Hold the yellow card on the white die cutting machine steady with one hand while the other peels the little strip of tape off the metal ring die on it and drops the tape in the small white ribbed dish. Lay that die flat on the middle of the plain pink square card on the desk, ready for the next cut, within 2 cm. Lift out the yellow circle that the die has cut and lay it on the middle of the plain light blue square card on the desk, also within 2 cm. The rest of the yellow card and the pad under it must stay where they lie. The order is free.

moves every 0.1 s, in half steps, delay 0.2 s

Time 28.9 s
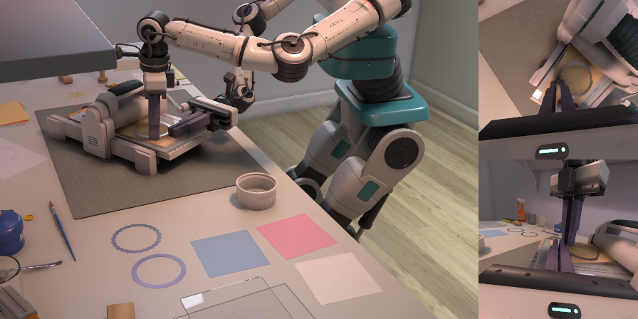C528 R458652574439501420420500561003e504617694 L447655573494600505482494598011e524600558

hold
hold
L492506459490500501500
L492506459490502501500
R494564529 L491506457489502502500
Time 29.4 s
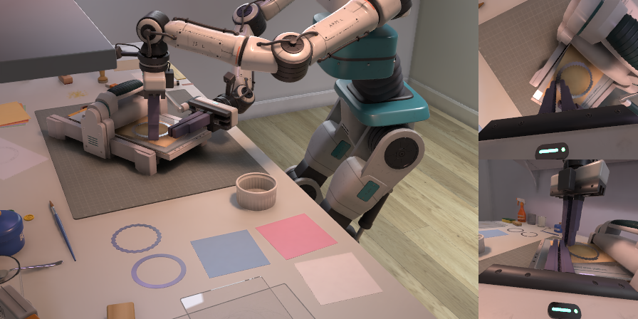C528 R458652574439501420420500561003e504617694 L447655573494600505484494599011e524600558

L492506456489502502500
L492506456489502502500
R491564529 L492506456490502501500
L492506453490502501500
L492508453489504502500
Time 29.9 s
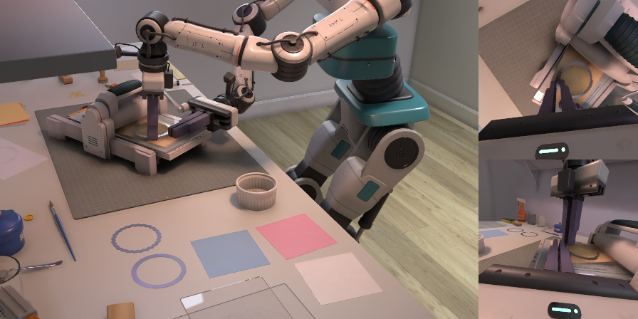C528 R458652574439501420420500561003e504617694 L447655573494600505488494599011e524599558

R490564531
L494508452487502501500
hold
hold
hold
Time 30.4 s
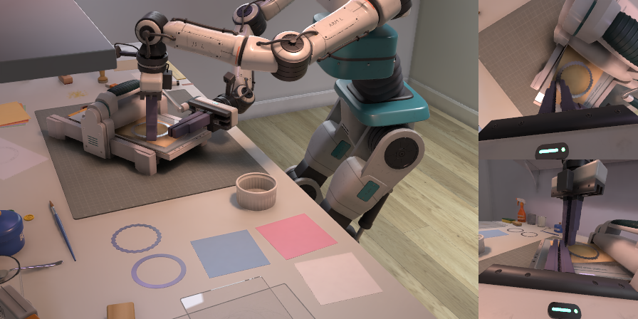C528 R458652574439501421421500561003e504617693 L446655572493600506492493599011e524599558

L495508453487500501500
L494508452487502501500
L494508452487504501500
L494508452487504501500
L494508452487504501500
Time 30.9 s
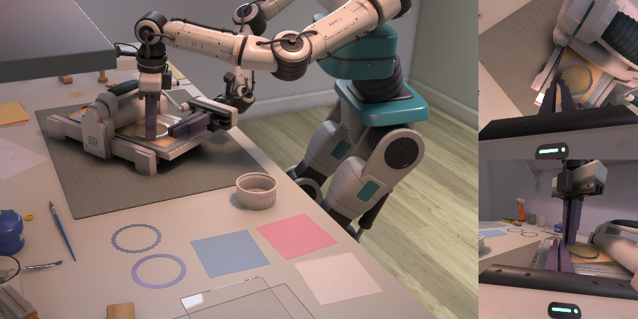C528 R458652574439501421421500561003e504617693 L446654572493600506495493600012e523599558

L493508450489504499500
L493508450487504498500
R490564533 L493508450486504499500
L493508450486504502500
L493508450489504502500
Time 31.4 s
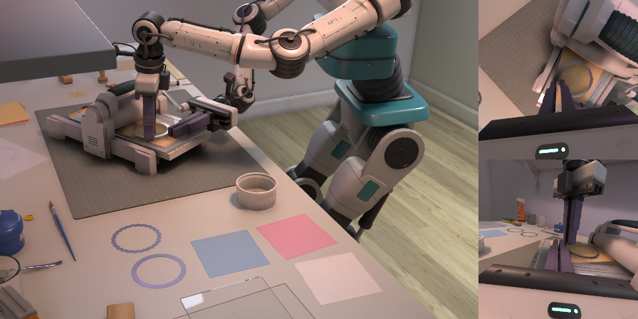C528 R458652574439501421421500561003e504617693 L445654572494600507501493600011e522598559

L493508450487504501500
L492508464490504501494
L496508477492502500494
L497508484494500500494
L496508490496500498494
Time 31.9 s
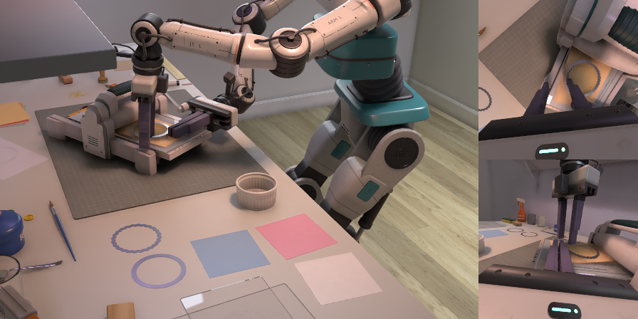C528 R458652574439501420420500561003e504617694 L444654567493600503505497600053e523597559

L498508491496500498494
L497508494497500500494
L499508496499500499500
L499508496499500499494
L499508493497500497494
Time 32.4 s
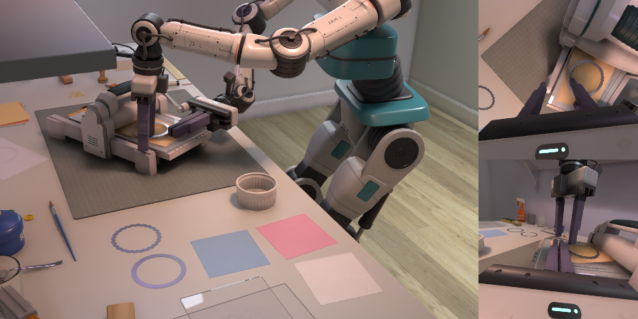C528 R458652575439501421421500561003e503617694 L444654566492600503504498600060e523597558

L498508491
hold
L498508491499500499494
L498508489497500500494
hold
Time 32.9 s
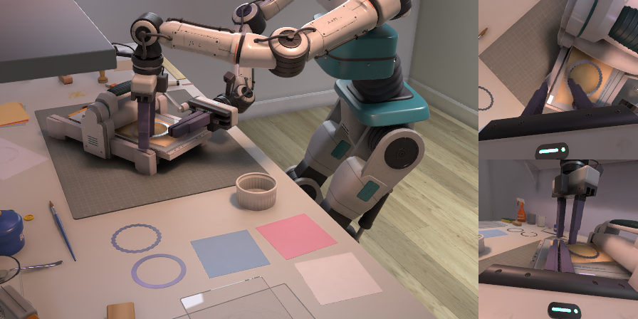C528 R458652575439501421421500561003e503617694 L444654567493600503505498600053e522597559

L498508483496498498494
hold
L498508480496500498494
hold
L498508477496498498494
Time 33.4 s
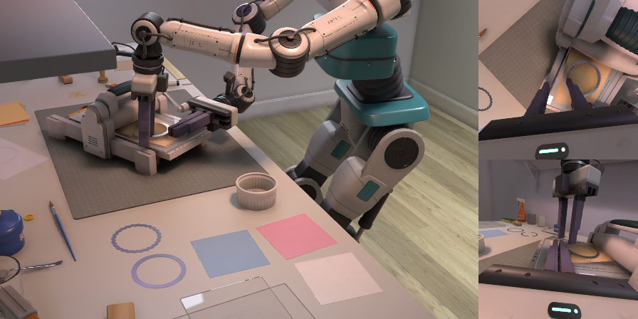C528 R458652575440501420420500560003e503617694 L444654568492600503506497600042e522597559

hold
L500508476496498498494
hold
L504510475494496497494
hold
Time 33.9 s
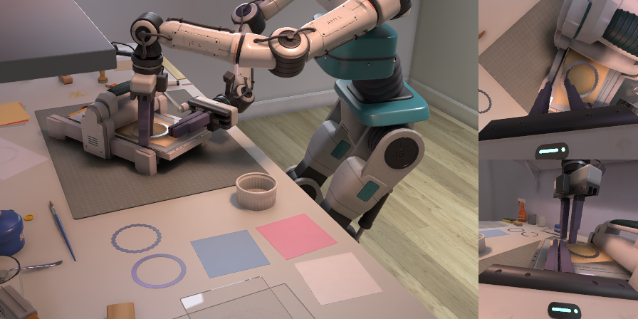C528 R458652575440501420420500560003e503616695 L443654568492600504506496600035e522597559

L504510472494496497494
hold
L506508471493496495494
hold
L506510468493496495494
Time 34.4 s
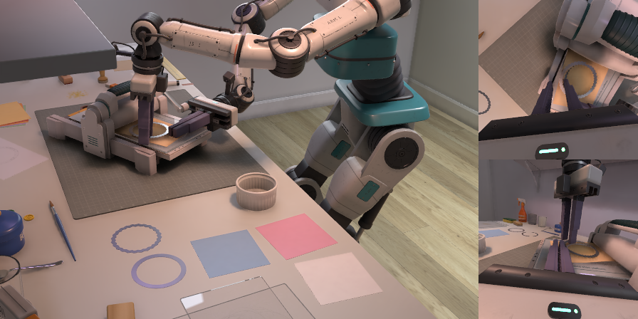C528 R458652575440501420420500560003e503616695 L443654569491600505507496600025e522597559

hold
L505510466492494497494
hold
L506510465493496495494
hold
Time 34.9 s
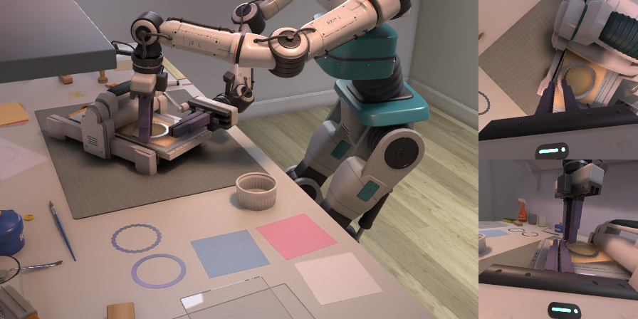C528 R458652575440501420420500560003e503616695 L443654570491599505507496600020e522598559

L508510464490494495494
L508510464490494495500
L508512461492494494494
hold
L509512459490494495496
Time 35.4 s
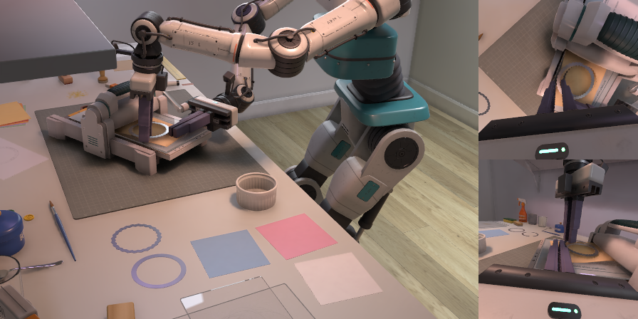C528 R458652575440501420420500560003e503616695 L443654570491599506507495600012e522597559

hold
L509512459490494495496
hold
hold
hold
hold
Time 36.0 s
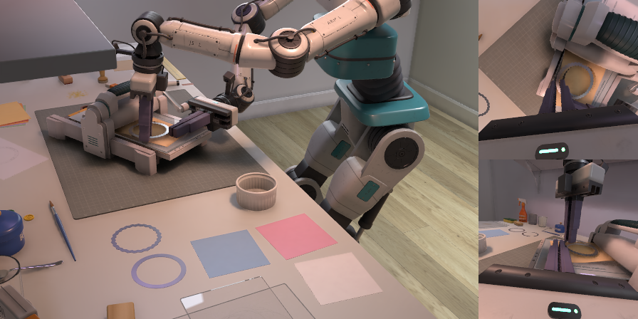C528 R458652575441501420420500559003e503616695 L443654570491599505508495600011e522598559

R484562528 L508512458
R483562529 L509512457
L509512454
R480562529 L511512452
R479564530 L512512451
R477564531 L513512448
R476562533 L514514447
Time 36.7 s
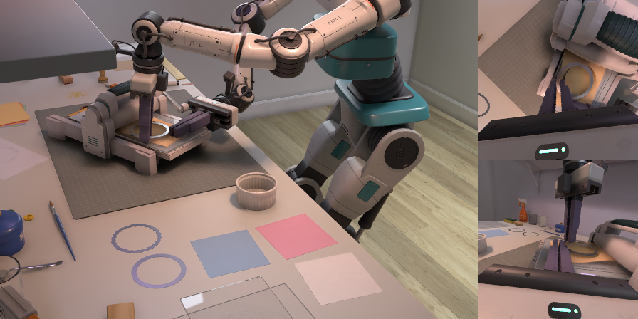C528 R459652575441501419419500559003e503616695 L443654570490599506508495600011e523598558

L514514444
R473562533
hold
L513516445488490492500
hold
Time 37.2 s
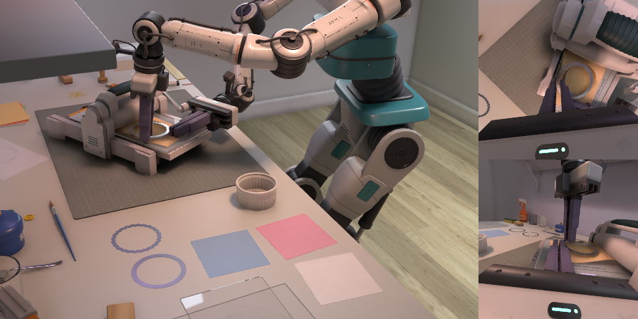C528 R459652575441501419419500559003e503616695 L443653570490599507509494599011e523598558

hold
L507516445488498495500
L500516443486506496500
R473562530 L494514443485508498500
L490514444484508501500
L486512445486508502500
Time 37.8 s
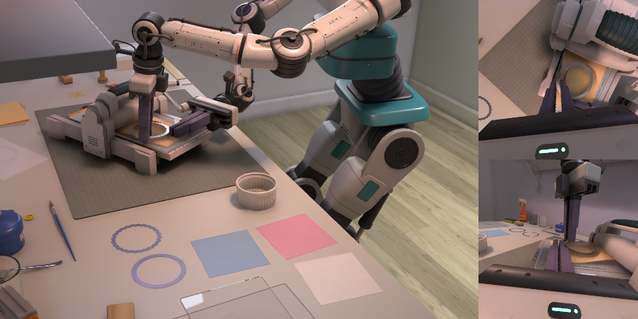C528 R459652575441501419419500559003e503616695 L442654569490599507516494599011e522597559

L484512447486508502500
L483510448487508504500
R473562527 L483510448487508506500
L481510449487508506500
L480510451488508505500
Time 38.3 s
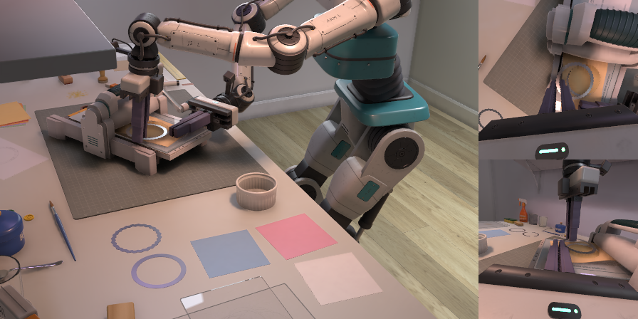C528 R459652575441501419419500559003e503616695 L439654568487599507531498595011e521596560

L478508452488508505500
R475562526 L478508452490506507500
L481508452490500507500
L487508453490494504500
L491508454
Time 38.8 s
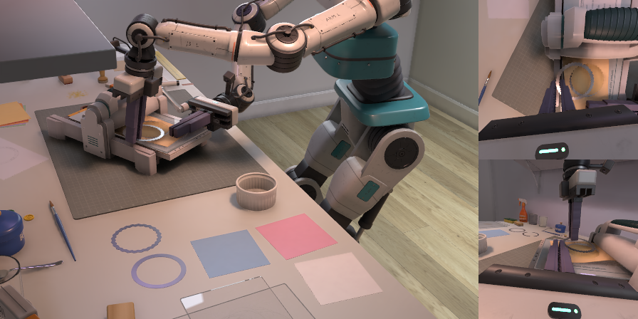C528 R459652575441501419419500559003e503616695 L435654567483598508545500589011e520596561

hold
hold
R473562527 L500510452490488501500
L504510451492484500500e514496479
R472562525 L507510448492480500500
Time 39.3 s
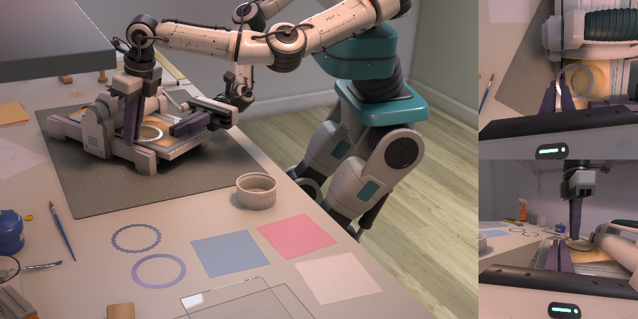C528 R459652575441501419419500559003e503616695 L435654567482598508545501589011e521596560

L510510445490480498500
R470562527 L511512444489480497500
L511512455493482498500
R482562519 L506508495499490499500
L507508496500492497490
